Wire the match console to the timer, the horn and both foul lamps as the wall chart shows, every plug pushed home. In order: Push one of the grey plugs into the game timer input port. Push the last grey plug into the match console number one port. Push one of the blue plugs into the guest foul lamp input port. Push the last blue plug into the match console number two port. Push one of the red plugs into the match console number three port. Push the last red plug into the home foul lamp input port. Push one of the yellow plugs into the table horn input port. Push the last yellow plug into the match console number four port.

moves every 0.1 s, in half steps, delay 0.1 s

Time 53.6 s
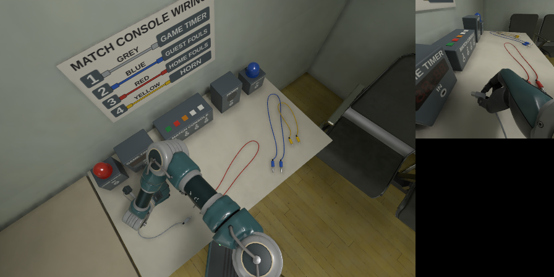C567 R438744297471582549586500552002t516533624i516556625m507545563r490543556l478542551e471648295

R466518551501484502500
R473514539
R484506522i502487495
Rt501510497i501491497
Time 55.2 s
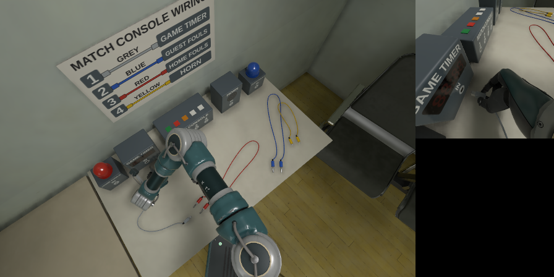C567 R431747308447578533577528557002t516533624i516557626m507545565r490542558l479541552e485649304

R507504508461502549500t501510497i502489496m500500499r499500499l500501499
R506504506460500551500t501512497i502488496
R506506506462500551500t501513496i502487495m500500498r500501498
R506506506465500546500t502515495i503486495
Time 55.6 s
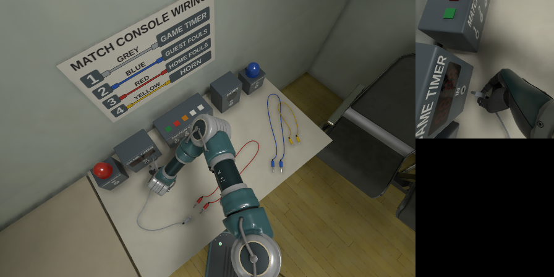C567 R431748310420559513558570542002t516534624i516556626m507545564r490543557l478542551e507647314

R505504503473500534500
R504502501483498525500i502485494
R501502497487498519500t501513496
R502502499489500516500t501509498i501490497
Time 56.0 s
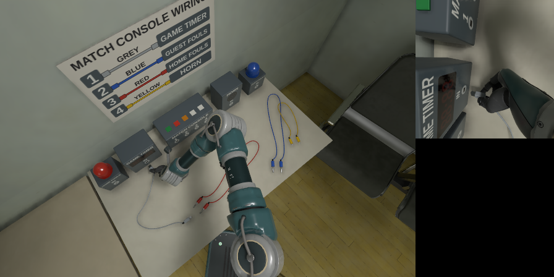C567 R431748310411544506544584531002t516534624i516557626m507545563r490543556l478542551e514647316

R503504497486500515500t501506498i501493498m500500501
R503504497486500515500r500499501e534524499
R503504495488498515500m500500502l500499501e546536497
R506504498491500511500t501508498i501492497e551540496
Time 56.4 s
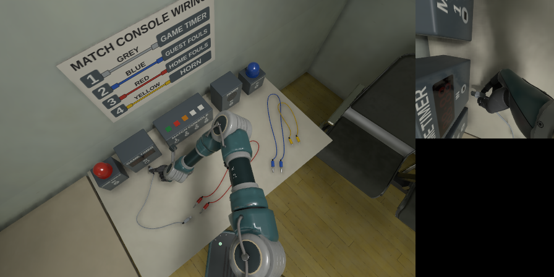C567 R430748310406535502535591523003t516533624i516557626m507545563r490543557l478542551e518649316

R502500499493500511500t501507498e544536494
R500500500493500511500i501493498e542532492
R500500500492500513500r500500501e541532491
R502500499492500513500e537532490
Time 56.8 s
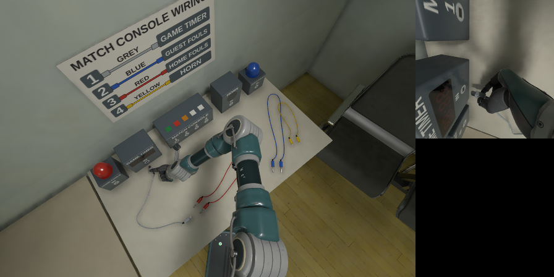C567 R430749310404528500528594518003t517533624i516557626m507545565r490542557l478541552e527656315

R503500501491500511500
R503500501491500511500
R502502499487500519500
R504506499483502525500t500507498i501491497
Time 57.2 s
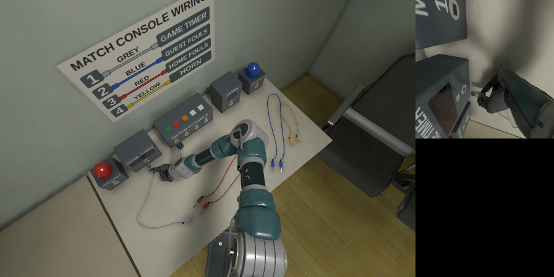C567 R430749311402520499520597512003t517533624i516557626m507545565r490542558l478541552e533661313

R504504501483502525500
R502500499487500519500i501492497r500500499
R502500499493500511500
Ri501493498
